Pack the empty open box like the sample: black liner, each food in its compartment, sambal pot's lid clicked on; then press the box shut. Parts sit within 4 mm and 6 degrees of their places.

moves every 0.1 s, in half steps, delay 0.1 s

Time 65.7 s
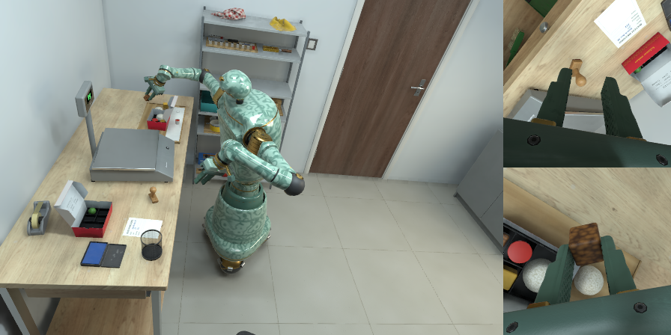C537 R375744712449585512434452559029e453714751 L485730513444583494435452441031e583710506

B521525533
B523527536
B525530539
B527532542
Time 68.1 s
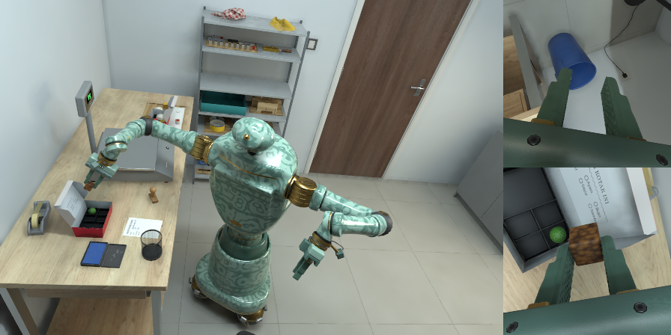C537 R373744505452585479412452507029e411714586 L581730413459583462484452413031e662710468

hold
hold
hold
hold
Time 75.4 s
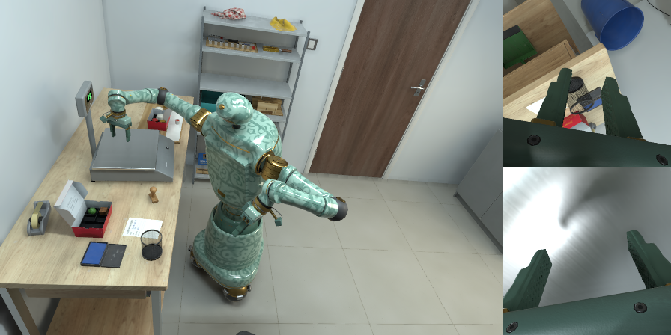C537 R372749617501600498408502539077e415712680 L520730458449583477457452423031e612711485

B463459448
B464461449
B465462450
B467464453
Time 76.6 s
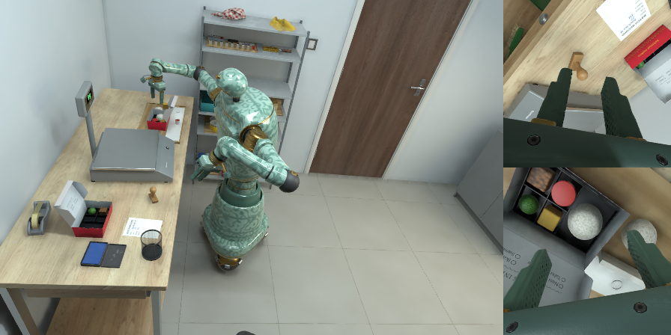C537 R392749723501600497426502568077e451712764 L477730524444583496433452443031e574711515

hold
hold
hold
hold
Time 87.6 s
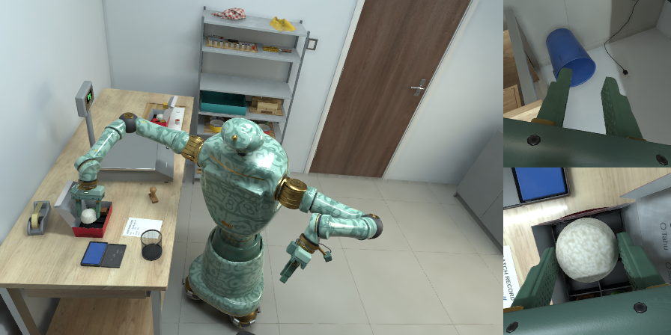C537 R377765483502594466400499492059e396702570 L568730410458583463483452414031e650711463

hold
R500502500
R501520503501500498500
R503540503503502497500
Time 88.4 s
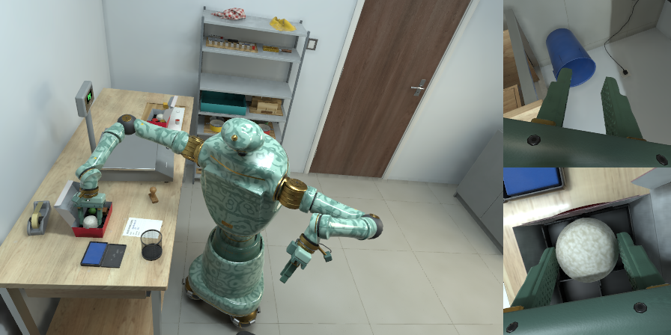C537 R378779484503595467400501493059e395703567 L568730410458583463483452414031e650711463

R500536500
R500524500
R501512503
hold
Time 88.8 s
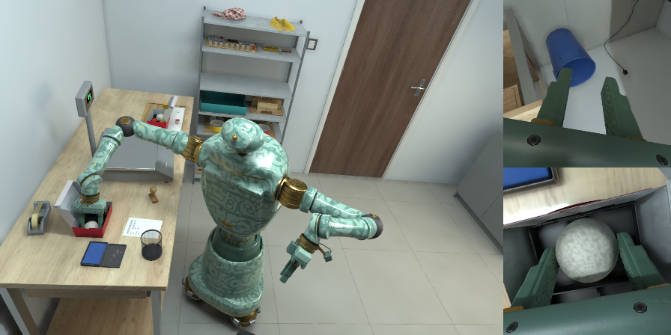C537 R377784484503594467400500493059e395704565 L568730410458583462483452414031e650711463

R501502503
hold
R501502503501500498509
hold
hold
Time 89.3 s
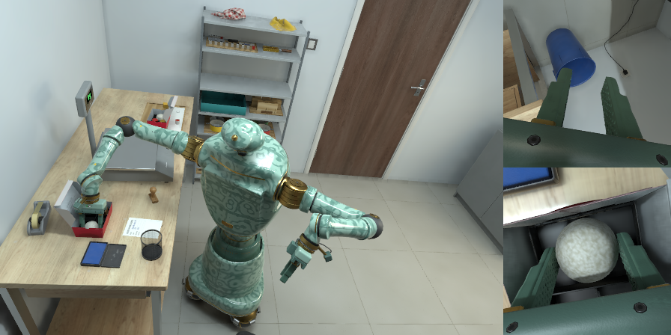C537 R377785484503594467400501493068e395704565 L568730410458583463483452414031e650711463

hold
hold
R500492500
R500480500
R500454500
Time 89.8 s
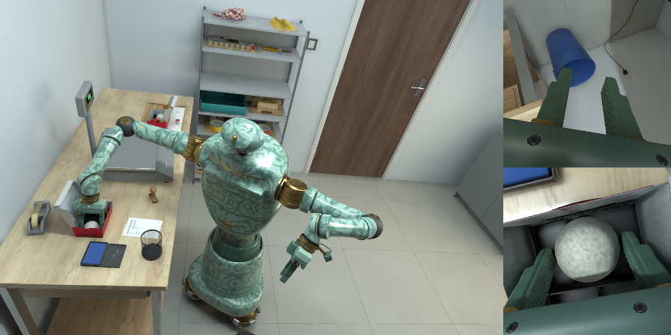C537 R377784484503594467400501493068e395704566 L568730410458583463483452414031e650711463

R500432500499500502500e504496522
R500424500497504501500e507500525
R500428500495510503500
R498436499489518503500
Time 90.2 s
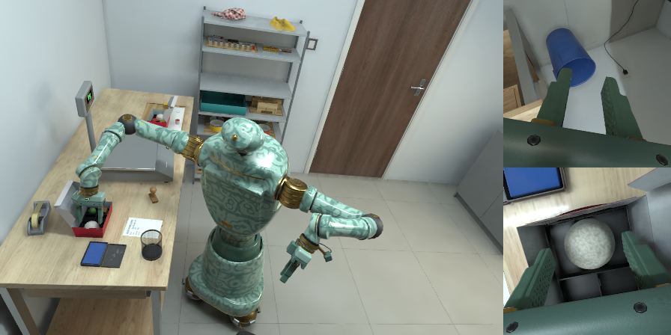C537 R378770484502594466400500495068e396703571 L568730410458583463483452414031e650711463

R495440496484526505497
R494440498480532504500
R496434499479532506497
R496424501479532506500
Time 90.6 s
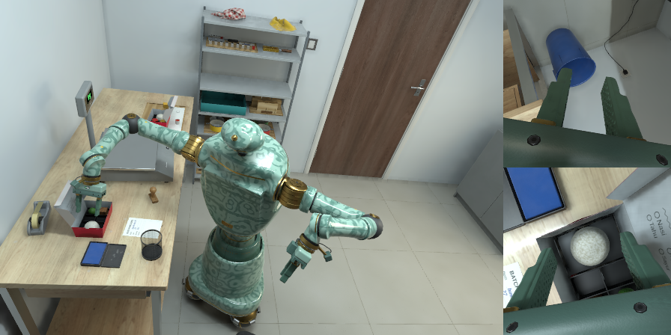C537 R377757483491589455401498515062e398709579 L568730410458583463483452414031e650711463

R496416501479532506497
R495416503480532504500
R497422503480532504497
R497428503481530507500
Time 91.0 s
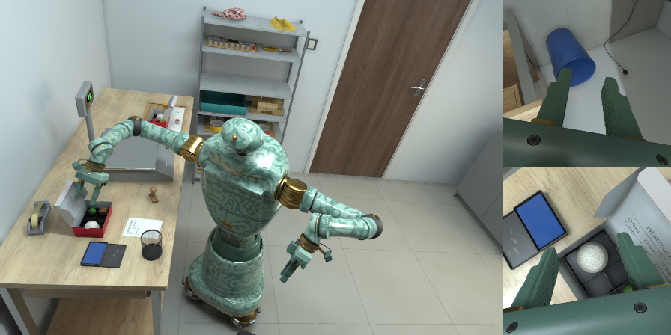C537 R376740484477581446407498538056e400713583 L568730410458583463483452414031e650711463

R495436503484526505497
R497460501489516503500
R500486500496506501497
hold
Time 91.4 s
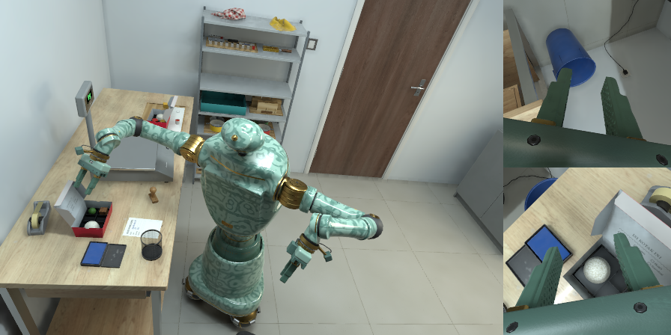C537 R375730484466574443415500552050e400713583 L568730410458583463483452414031e650711463

R500500500500500500497
hold
B499499496
B498498488
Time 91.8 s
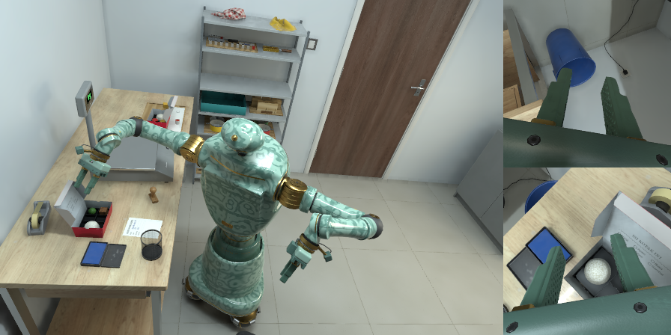C537 R375730484465574443415500552047e400713583 L568730410458583463483452414031e649711463

B496496479
B495494470
B493493462
B492492454
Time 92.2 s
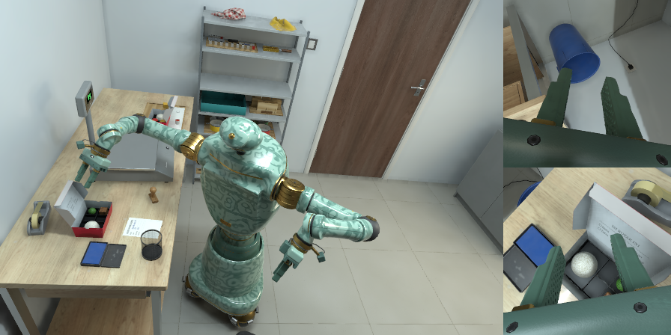C537 R370730498461574445419500558047e402713597 L557730411456583466477452415031e641711457

B490490447
B489489440
B487488434
B486487429
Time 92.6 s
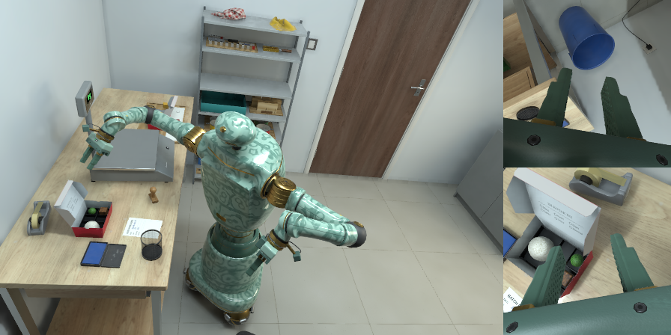C537 R362730531453574452429500570047e411713626 L533730415451583473464452420031e622711447

B486486424
B485485421
B484485418
B484485416
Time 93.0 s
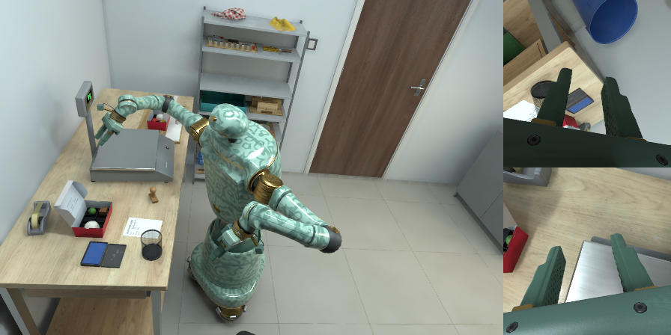C537 R361730578444574464446501584047e429713661 L501730427446583485447452430031e595711439

B484485414
B484485414
B484485415
B484485417
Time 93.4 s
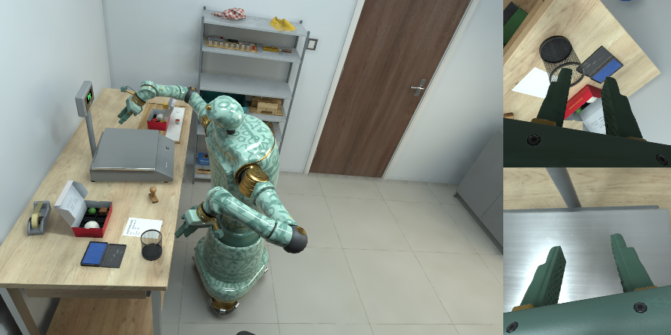C537 R371730631437574479469501595047e459713694 L470730449444583499431452446031e563711437

B485485420
B486486424
B487487429
B487488434
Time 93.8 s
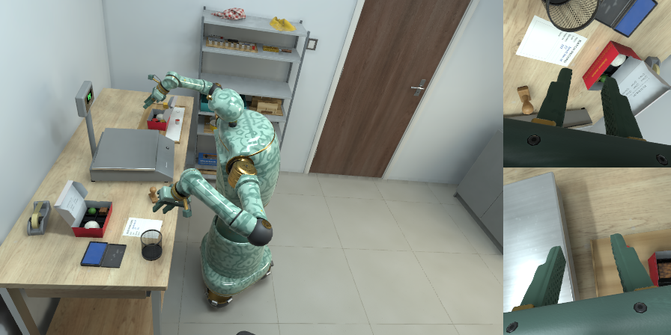C537 R392730675433574494491501600047e491713716 L447730476445583511420452463031e536711442

B488489439
B490490446
B492491454
B493492462
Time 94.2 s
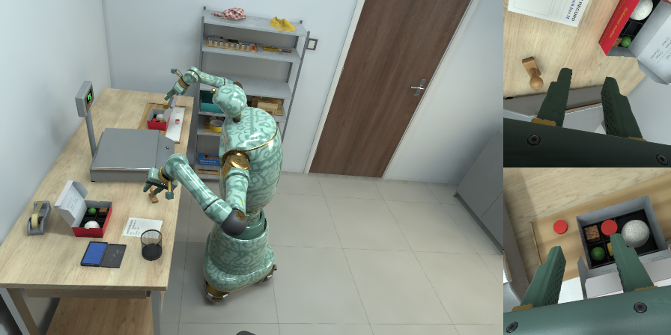C537 R415730704433574505508501600047e517713727 L435730498448583520415452477031e517711450

B494494469
B496496478
B498498487
hold
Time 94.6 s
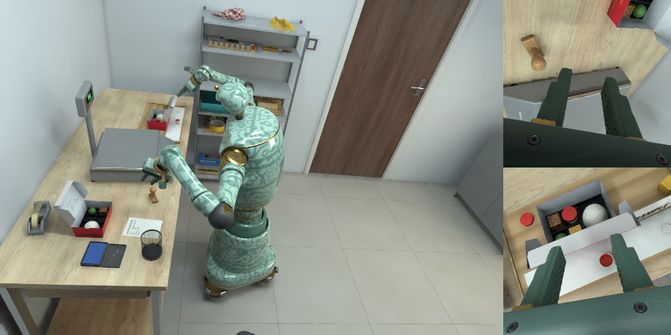C537 R427730717434574511517501599047e528713730 L430730510450583525414452484031e509711454

hold
hold
hold
R506534502
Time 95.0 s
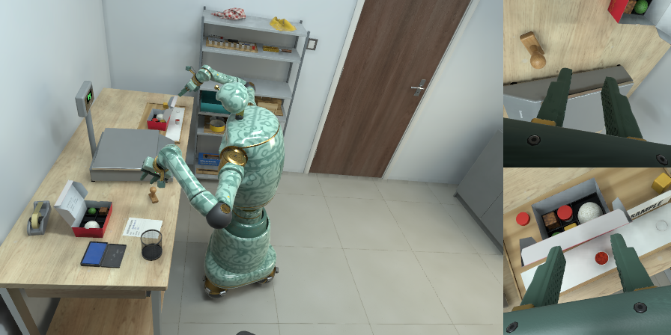C537 R427730717434574511517500599047e528713730 L430730510450583525414452484031e509711454

R510570501
R510598503
R507608504
R501612504500502500500
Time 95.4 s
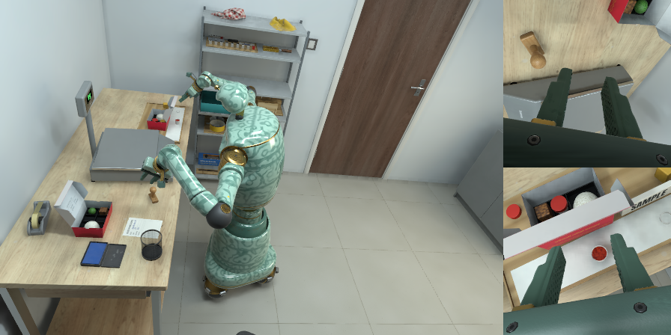C537 R429745717434574511517500599047e533724729 L430730510450583525414452484031e509711454

R494608505
R488588505
R484568503
R479556502
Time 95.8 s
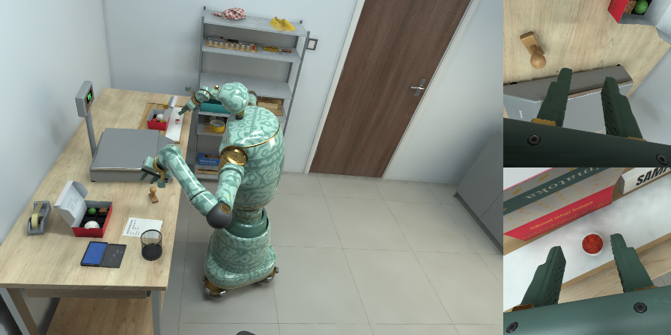C537 R427766718434575512518500598047e533726729 L430730510450583525414452484031e509711454

R477550505e459422510
R486530506e465428506
R496510501e483466501
Re496496501
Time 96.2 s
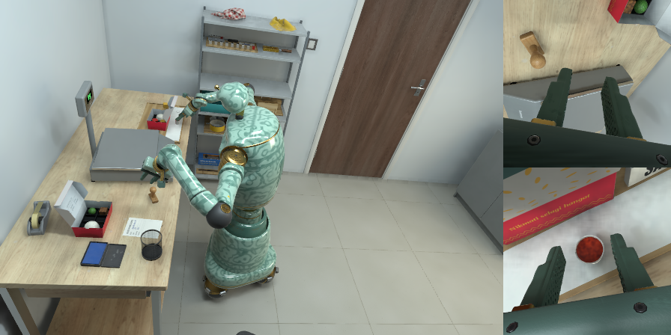C537 R423775719434574512518500598047e527714730 L429730510450583525414452484031e509711454

hold
hold
hold
R492514504500500500497
R486528504500500500496
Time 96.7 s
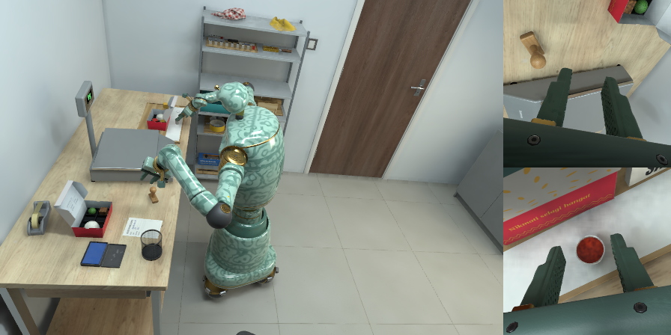C537 R423775719434574512518500598047e525711730 L430730510450583525414452484031e509711454

R489524501
R496510499500500500497
hold
hold
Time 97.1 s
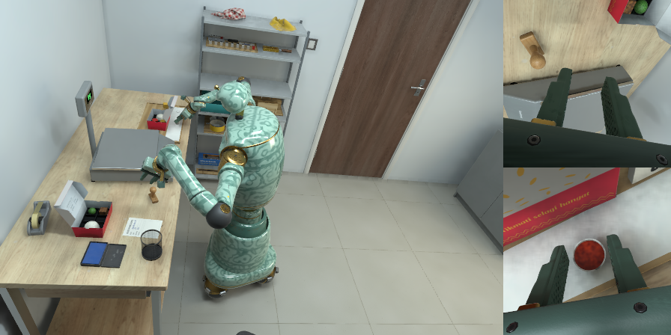C537 R421779719434574512518500598040e520706730 L430730510450583525414452484031e509711454

R500498500
hold
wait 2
R500500500500500500489
hold
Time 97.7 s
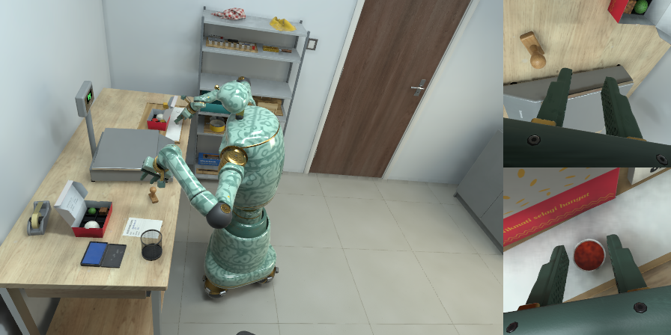C537 R421779719434574512518500598031e520706730 L430730510450583525414452484031e509711454

hold
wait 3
R511476504502502501500
R520456502
R521454486499496502500
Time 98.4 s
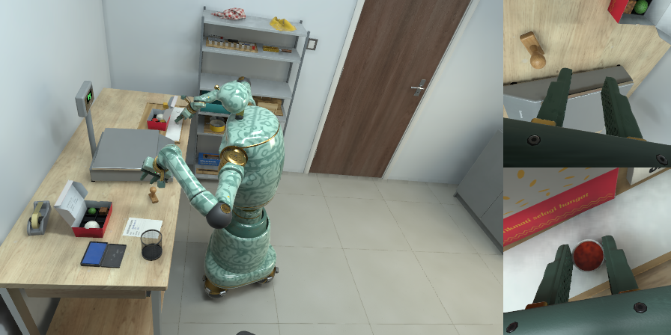C537 R422776720434574514519499598031e527714730 L429730510450583525413452484031e509711454

R524464472498492499500
R526464462501488498500
R526456443500480500500
R523456426498472499500
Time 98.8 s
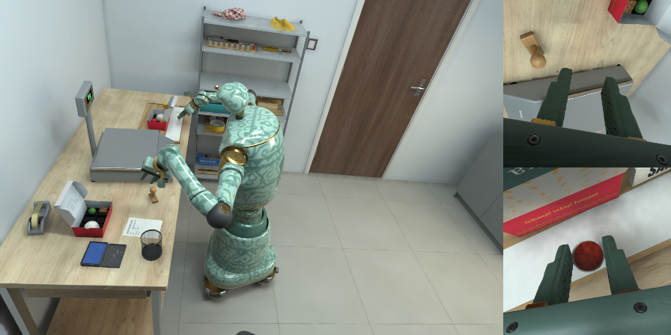C537 R427767713434575508512500599031e534727729 L429730510450583525414452484031e509711454

R517458411498468499500
R507460404498466499500
R497462403498466499500
R484464411498468499500
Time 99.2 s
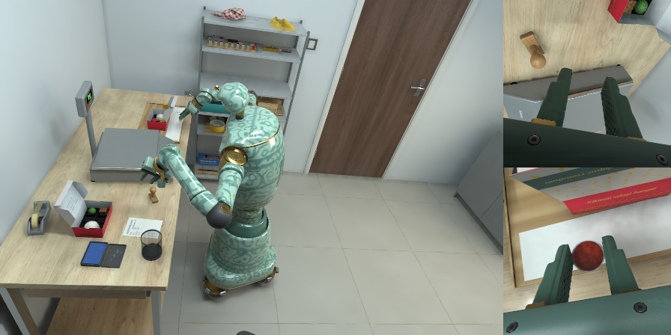C537 R430759695434575492489501599031e530721730 L430730510450583525414452484031e509711454

R470466421498468499500e436374503
R454464433498468499500e423366484
R438462439498466499500e414384473
R428460456498468499500
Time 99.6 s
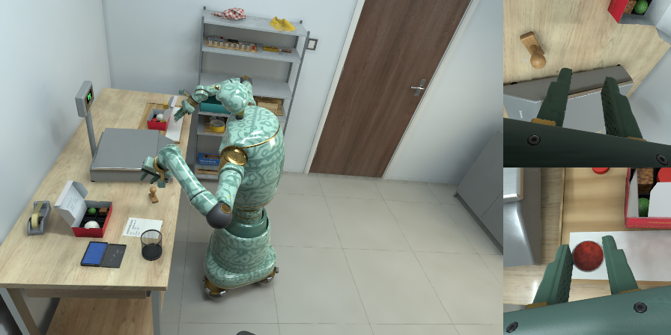C537 R422752680438575478467501594031e515695728 L430730510450583525414452484031e509711454

R427464471496470501500
R430470489497472501500
R434476498497476501500
R456484499497486501500
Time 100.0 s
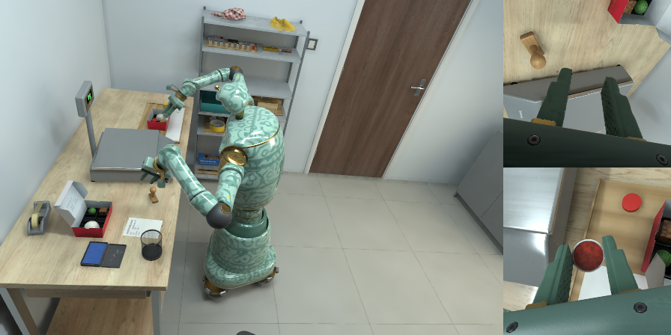C537 R408745675445575464448502585031e501688722 L430730510450583525414452484031e509711454

R484492499499494502500
hold
R501498503499500502500
hold
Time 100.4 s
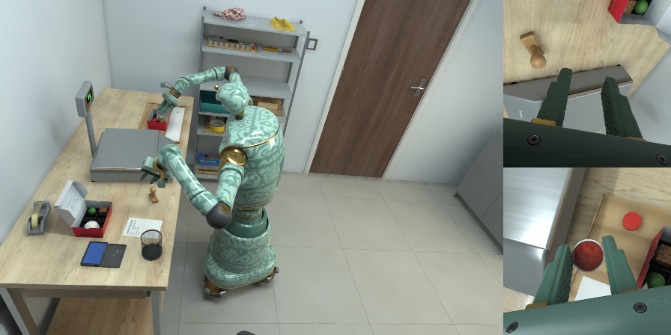C537 R404744674446575461444502583031e500688721 L430730510450583525414452484031e509711454

hold
hold
B501501505
B503504514
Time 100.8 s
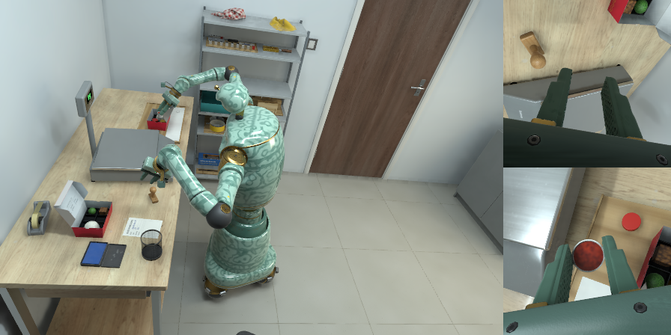C537 R404744675446574461444503583031e499688721 L430730510450583525414452484031e510711453

B505508526
B506512537
B508515547
B510517556
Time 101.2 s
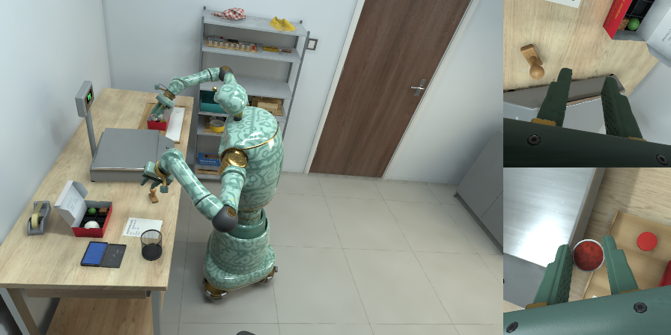C537 R395744659449574456437503578031e483688711 L434730497448583520415452477031e520711446

B511519564
B511522571
B512524576
B513525580
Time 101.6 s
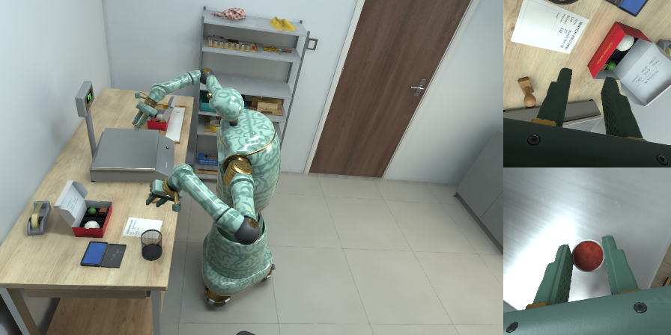C537 R379744620459574447423503564031e455688687 L449730469445583510421452461031e545711435

B514525582
B514525582
B513525581
B512524578
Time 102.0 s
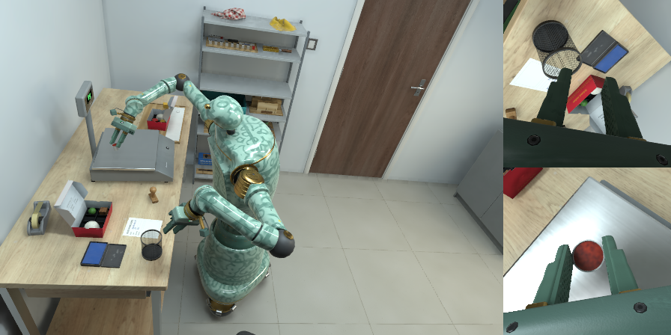C537 R370744569472575439410503544031e428688652 L474730439444583497433452444031e575711429

B512523573
B511520566
B510518559
B509515550
